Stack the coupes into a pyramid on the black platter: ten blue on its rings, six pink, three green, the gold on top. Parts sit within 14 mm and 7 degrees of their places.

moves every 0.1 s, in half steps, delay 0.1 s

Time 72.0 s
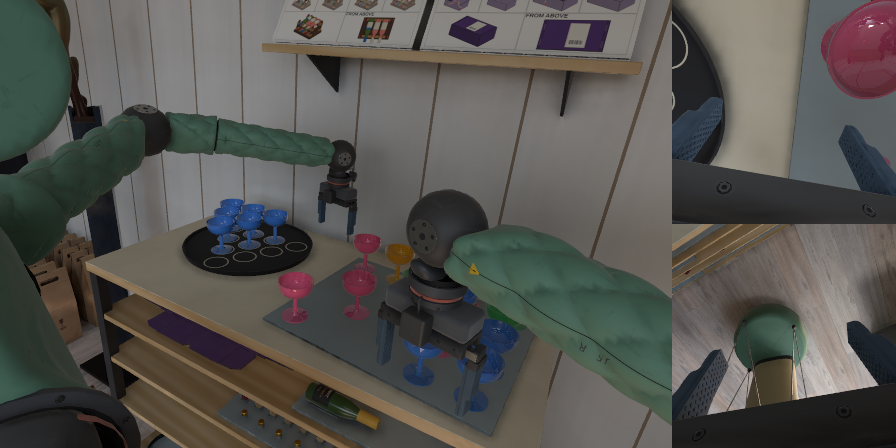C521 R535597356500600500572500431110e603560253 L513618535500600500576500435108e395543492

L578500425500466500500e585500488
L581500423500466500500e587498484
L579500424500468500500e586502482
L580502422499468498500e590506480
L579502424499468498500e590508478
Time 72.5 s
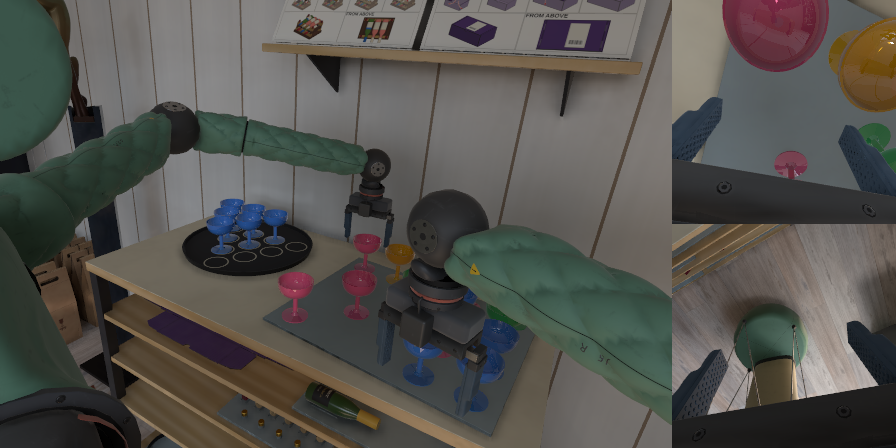C521 R535597356500600500572500431110e603560253 L535619516499600500592501461108e414541489

L578500425500468500500e593508474
L579500424500470500500e597506469
L578500425500472500500e594510467
L578500423499472498500e594510464
L578502423499472498500e594512459
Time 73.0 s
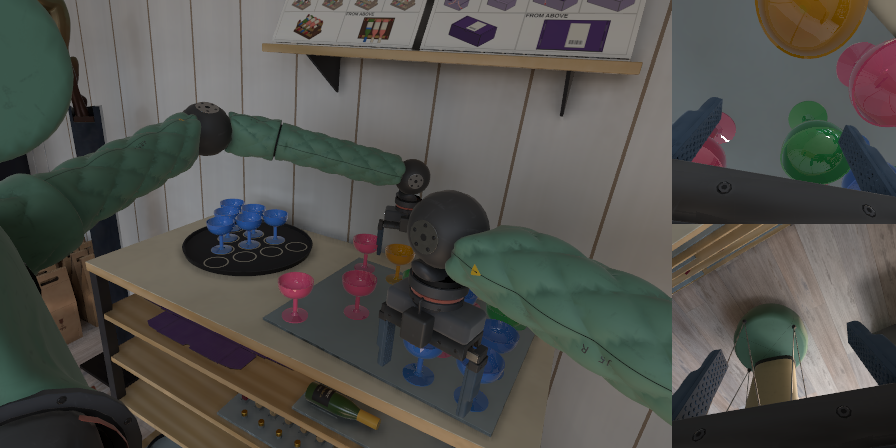C521 R535597356500600500572500430110e603560253 L559620494499600500600501491108e434540482

L579502424502474499500e597516456
L577500428502476499500e593518453
L574500427500478500500e591520450
L565500436499482498500e583520452
L552498449499488498500
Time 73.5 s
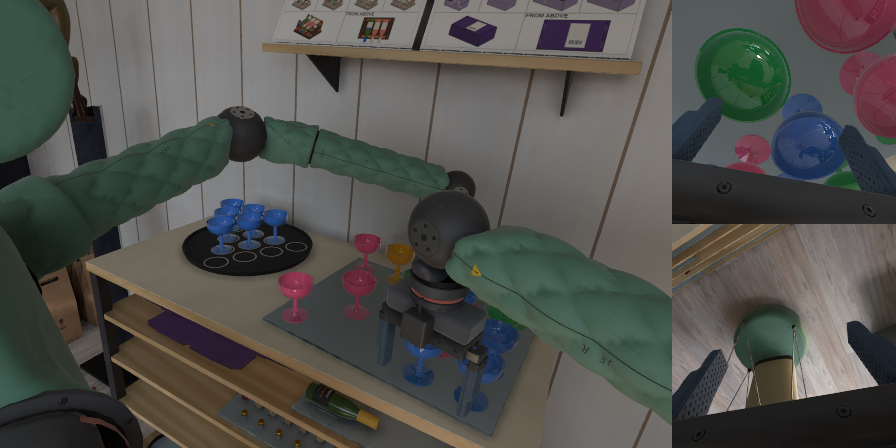C521 R535597356500600500572500431110e603560253 L578621476499600500599501511108e455540471

L533496468502492499500
L514498483
hold
L496496502499500498500
hold
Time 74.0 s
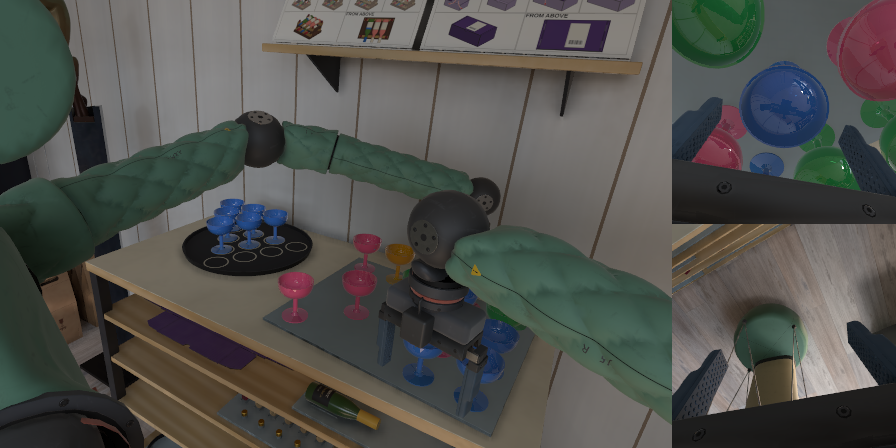C521 R535597356500600500572500431110e603560254 L585621470499600500599501516108e459541468

hold
hold
hold
L494498501
hold
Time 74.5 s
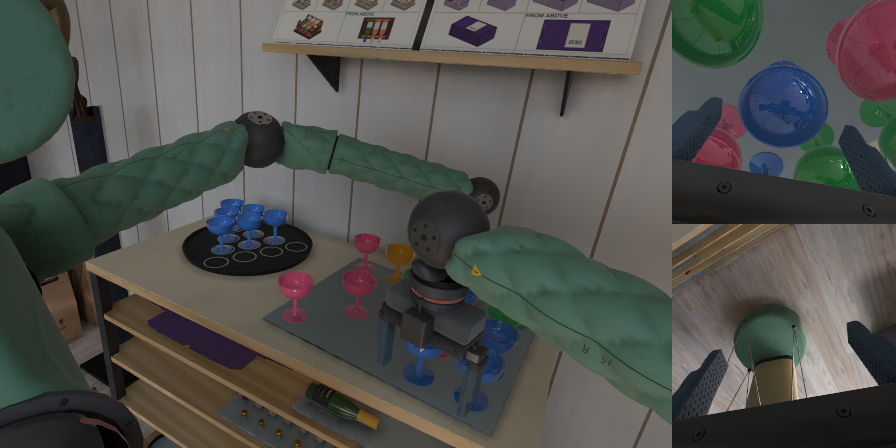C521 R535597356500600500572500430110e603560253 L585621470500600500599500516108e459541468

L494496501
hold
hold
L497510499500500500496
L497524499
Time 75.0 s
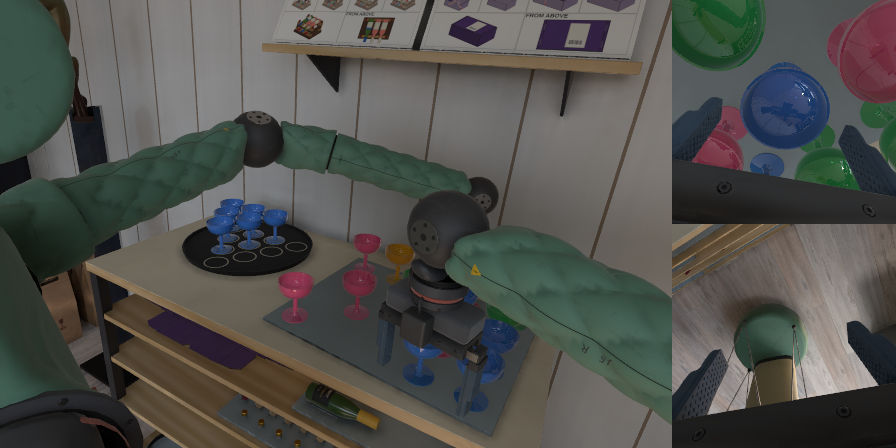C521 R535597356500600500572500431110e603560253 L584621471500600500599500516108e459541468

L496536500
L496538500
L496530500500500500496
L497516499e519522489
L497504499500500500496
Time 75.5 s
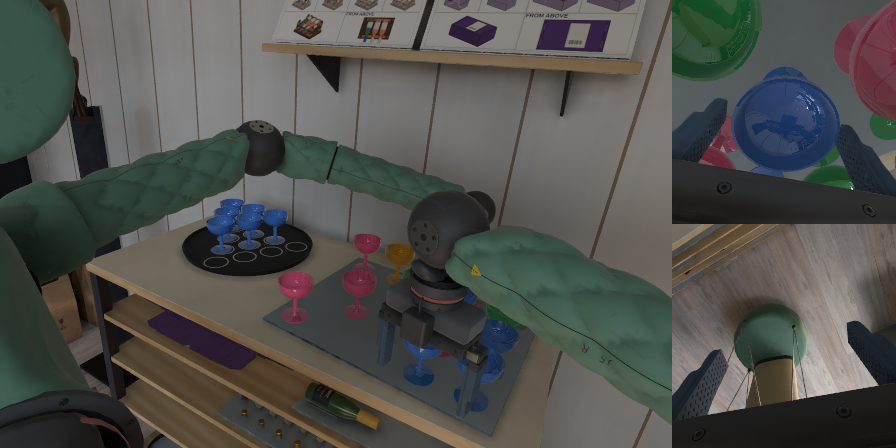C521 R535597356500600500572500431110e603560253 L584630471500600500599500516100e460546469

hold
L496496500500500500496
hold
L497498499500500500496
L497496499
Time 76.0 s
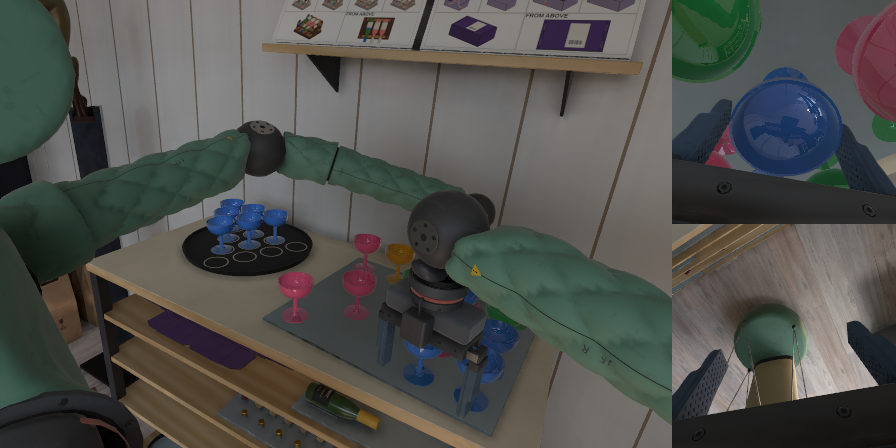C521 R535597356500600500572500431110e603560253 L584631471499600500599501516088e460546469

L497492499500500500496
L496486500
L496476500501500497496
L496462500
L497438499500500500496e513486486
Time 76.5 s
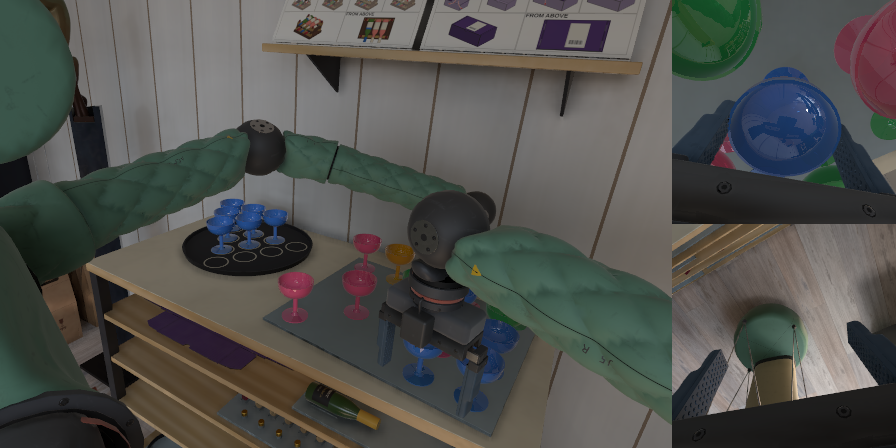C521 R535597356500600500572500431110e603560253 L584627471500600500599500516085e459544469

L497416499e515474482
L497398499e513466482
L494392501e507468484
L483390507e499466489
L468400516e486470499
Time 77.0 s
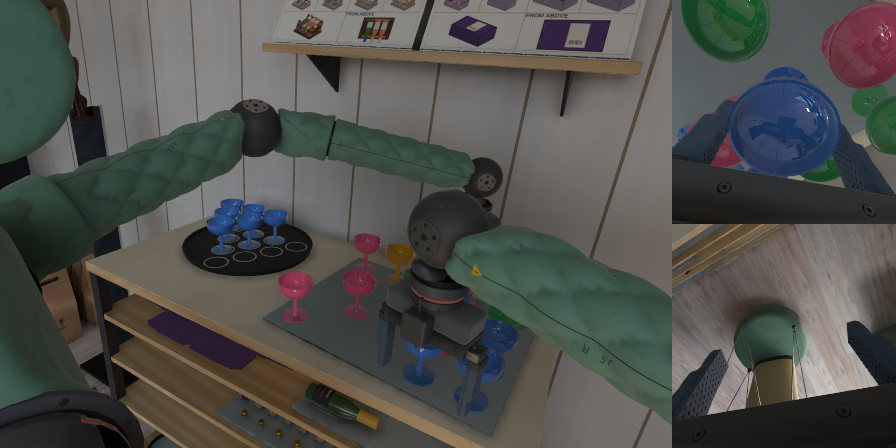C521 R535597356500600500572500431110e603560253 L584605471500600500599500516085e456531467

L442424532500498500500e463476516
L418456543e441484530
L404486550500496500500
L403508551
L401520552498498501500e429518541
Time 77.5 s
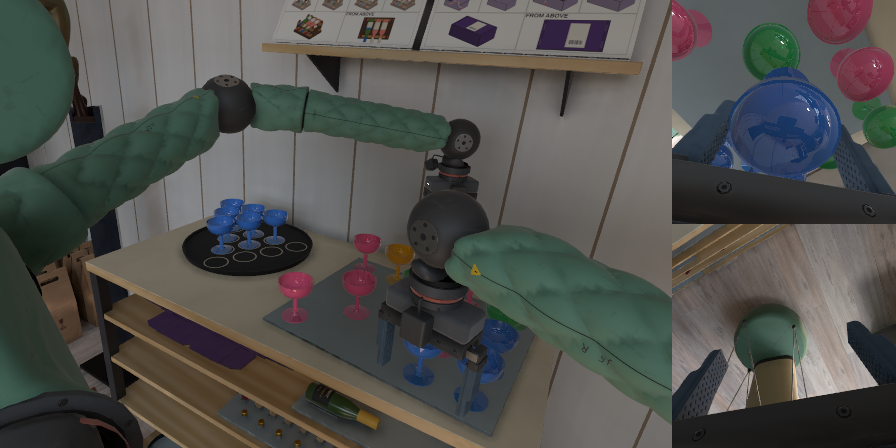C521 R535597356500600500572500431110e603560253 L566592480500600500598500518085e436525476

L404522550498498501500e431516536
L404522549500496500500e429516532
L402522550500496500500e428520531
L401520552500496500500e427522529
L402520554500496500500e428522526
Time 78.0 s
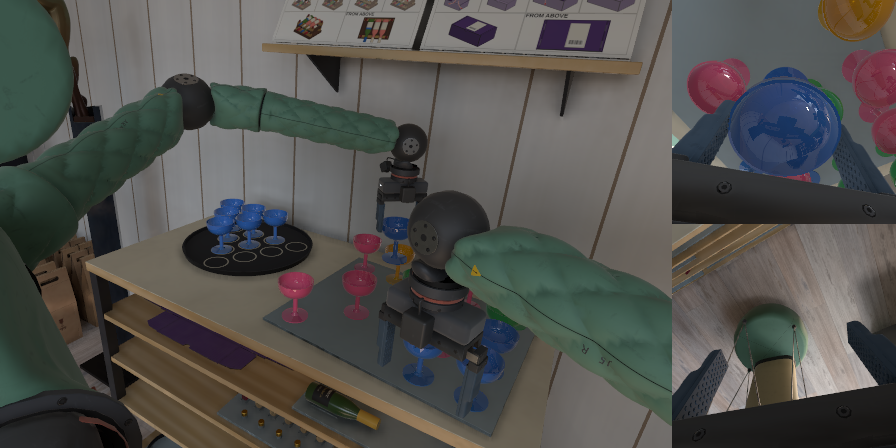C521 R535597356500600500572500430110e603560253 L541599494500600500598500521085e412527485

L401522552500496500500e430522523
L403522551500496500500e428522519
L404522549500496500500e429524516
L400522551498496501500e428526515
L401522552498496501500e431526511
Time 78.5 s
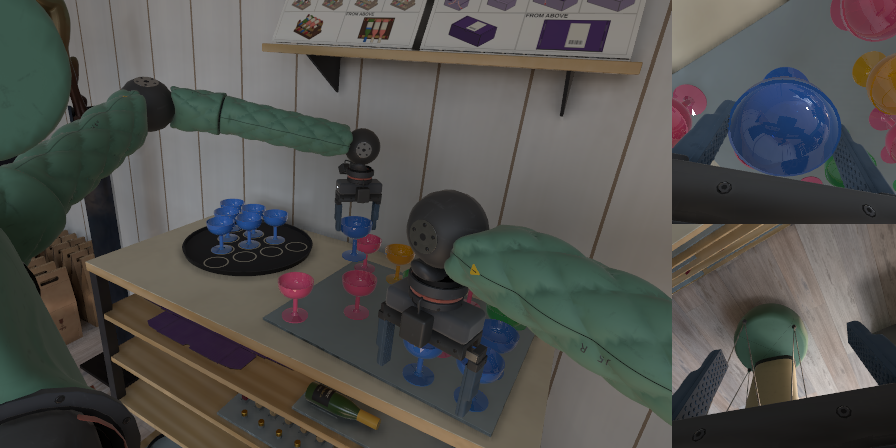C521 R535597356500600500572500431110e603560253 L513606508500600500597500525085e388531490

L403522551501496502500e434526509
L406522549501496502500e435528506
L404520550500496500500e434528504
L404522550500496500500e435528502
L403520551500496500500e438526500
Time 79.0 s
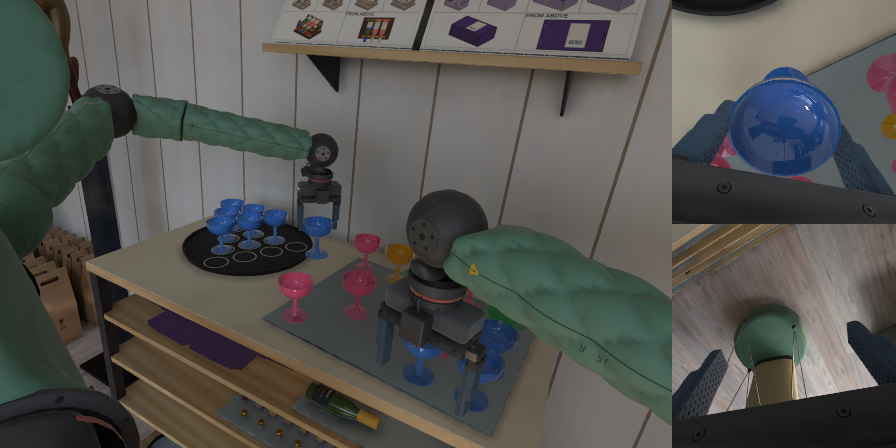C521 R534597356500600500572500431110e603560253 L490612521500600500596500528085e366537490

L402522550e439526497
L404520549500496500500e441528496
L405522548e444526494
L406522549501496502500e448524492
L404522550e450528491
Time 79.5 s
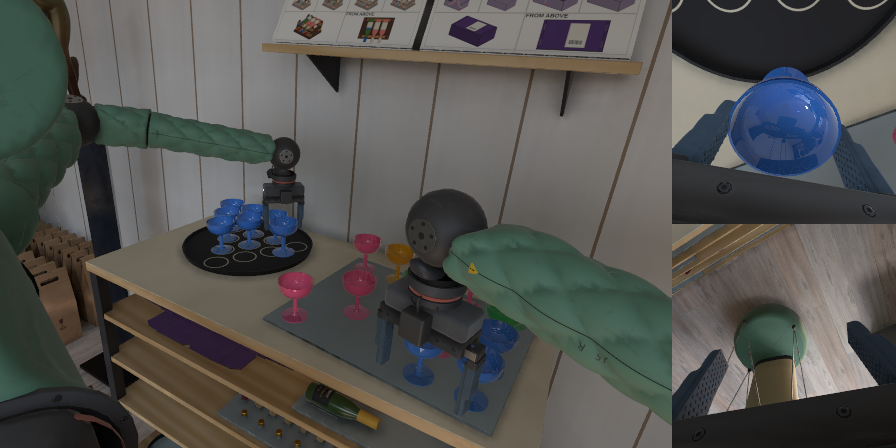C521 R534597357500600500572500431110e603560253 L465619534500600499595500531085e346543488

L408518548500498500500e451526490
L409520546500496500500e456524490
L418516541e466520492
L433514532
L459506520
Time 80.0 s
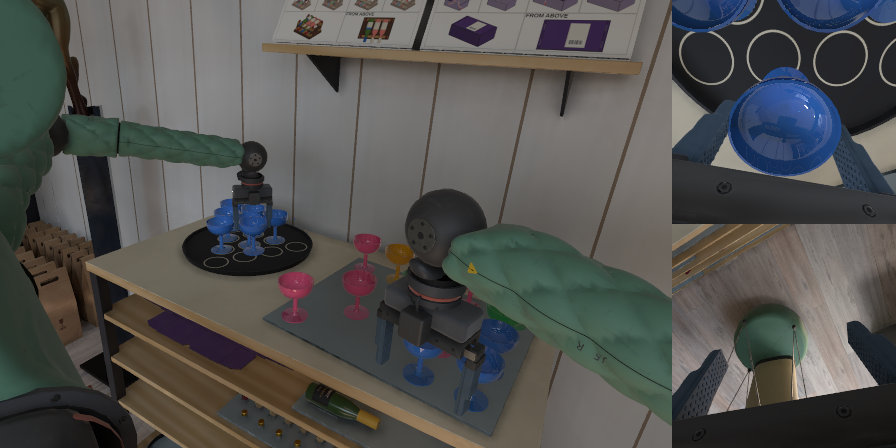C521 R534597357500600500572500431110e603560253 L440625547500600499594500533085e331549484

L480502509
hold
hold
hold
hold
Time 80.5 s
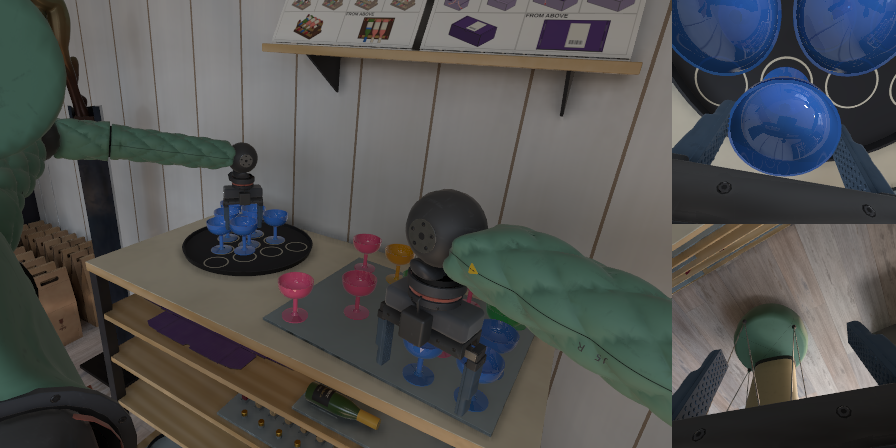C521 R534597357500600500572500431110e603560253 L437626549500600500594500533085e330550483

hold
hold
L502494495
hold
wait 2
L499506498
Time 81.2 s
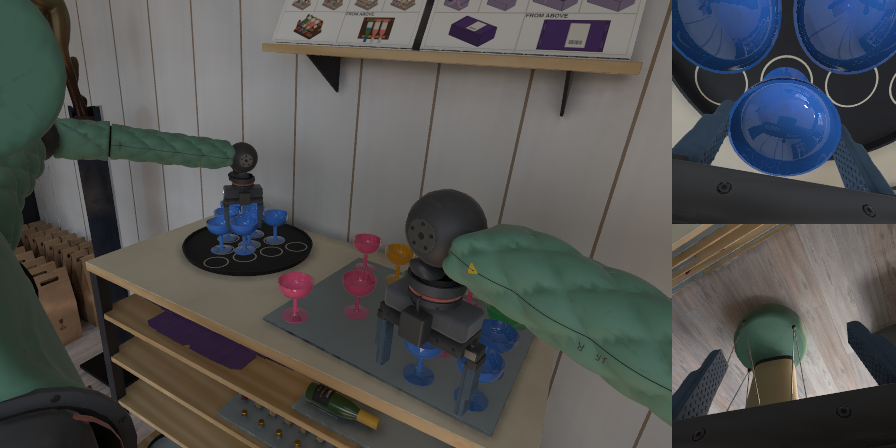C521 R534597357500600500572500431110e603560253 L438626548500600500594500533085e330550483

L498518501
L498522501
L498518501
L499514498
L499508498
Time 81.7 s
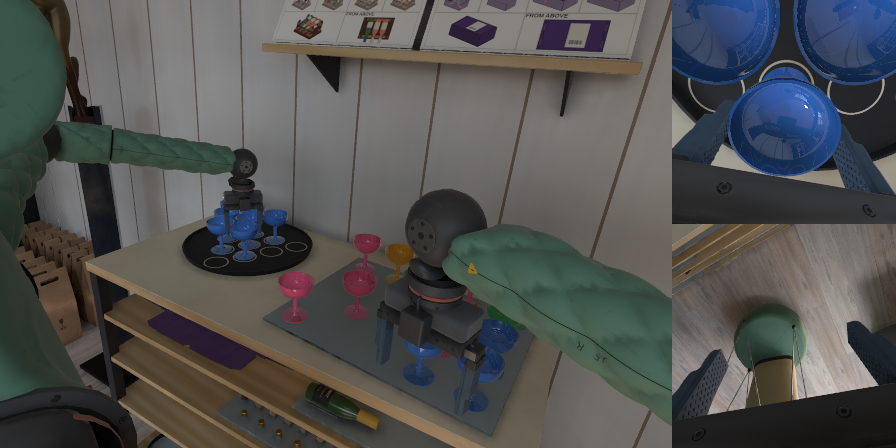C521 R534597357500600500572500431110e603560253 L437631549500600499594500533085e331552484

hold
hold
hold
L501498497502500499523
hold
hold
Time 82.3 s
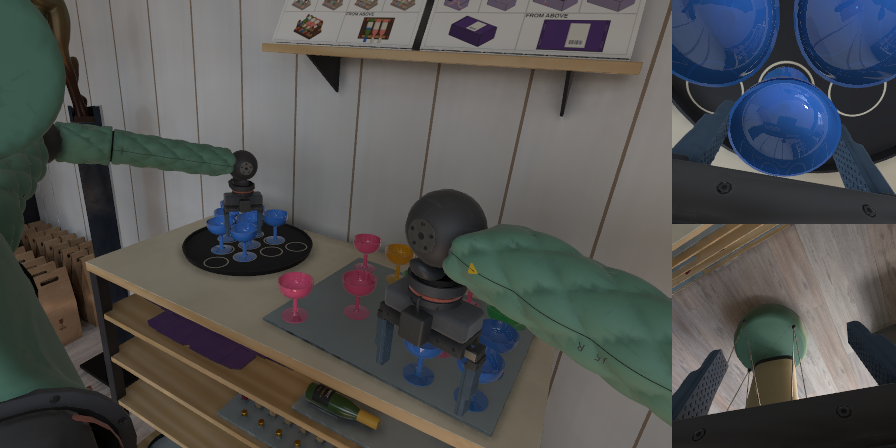C521 R534597357500600500572500431110e603560253 L437632549500600500594500533102e331552484

L498496496
L500484496
L502464495e516484505
L510438485
L521416472
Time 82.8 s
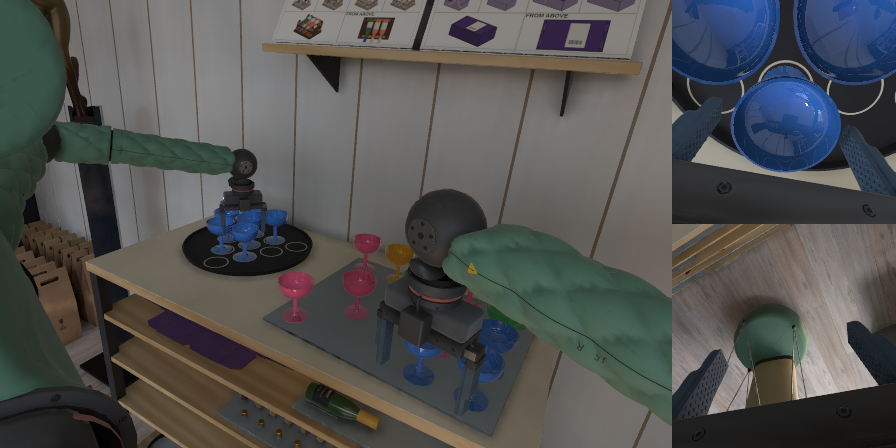C521 R534597357500600500572500431110e603560252 L438628549500600500594500533108e330550483

L538420454
L556442435498502501500e537472509
L568466424498504501500e548470512
L572486419501506502500e552478515
L574498416e554484516
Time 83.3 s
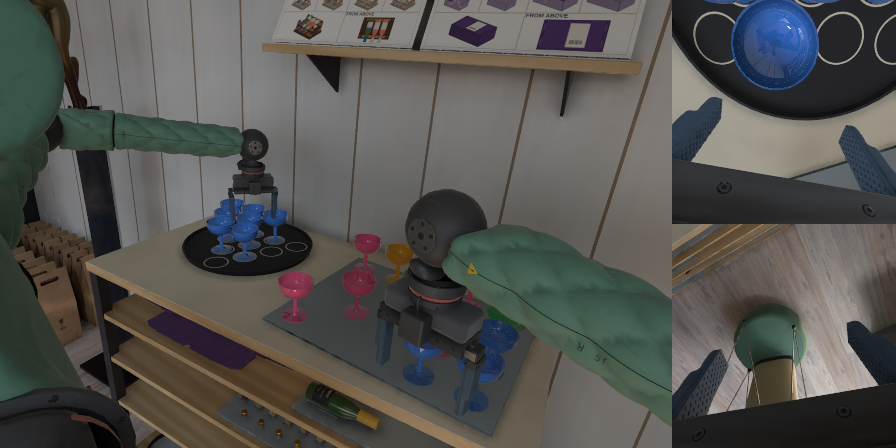C521 R534597356500600500572500430110e603560253 L451613534500600500595500531108e336544485

L572502415500504500500e559484516
L572502415499506498500e563484515
L573500414499506498500e566486516
L575502413500506500500e575482516
L573504416500506500500e577484515
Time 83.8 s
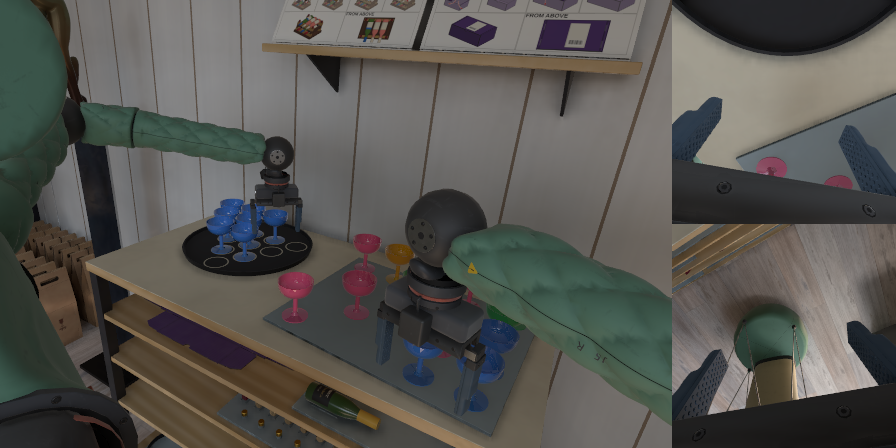C521 R534597357500600500572500431110e603560253 L471614513500600500596500527108e349539488

L574504416500506500500e580484513
L573502416499506498500e584486511
L573502414499506498500e587486509
L572502415500506500500e591488507
L573504414500506500500e594488505
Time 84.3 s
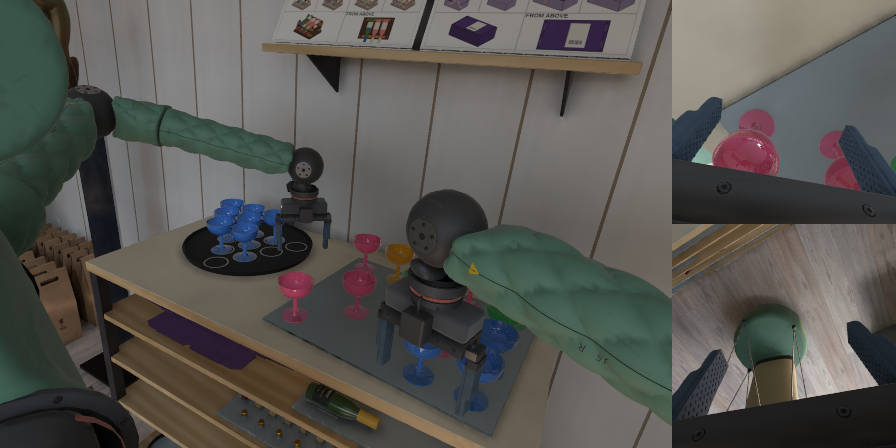C521 R534597356500600500572500431110e603560253 L491616491500600500598500522108e369534490

L573504416500506500500e595490502
L573502416499506498500e596492500
L573502416499506498500e598494496
L571502417500506500500e599494493
L571504417500506500500e604498490
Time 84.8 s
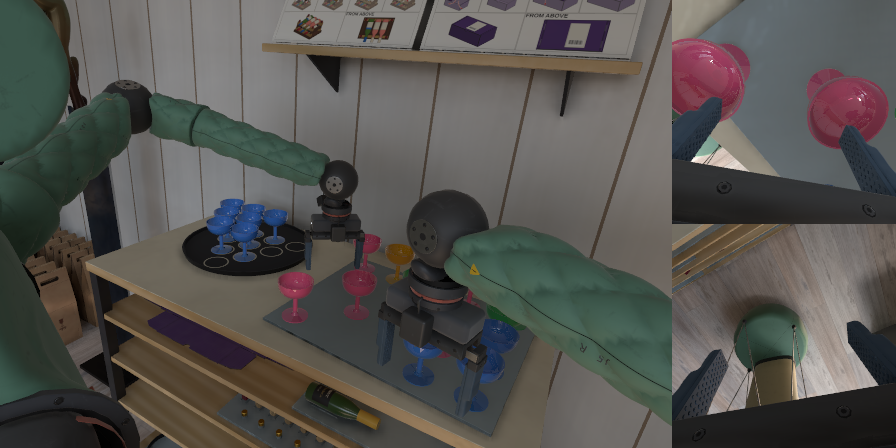C521 R535597356500600500572500431110e603560253 L511618470500600501599500516108e392531489

L571504417500506500500e602500487
L569502418499506498500e604502481
L570502416499506498500e602502478
L571504417499506498500e605504474
L571504417500506500500e605508472
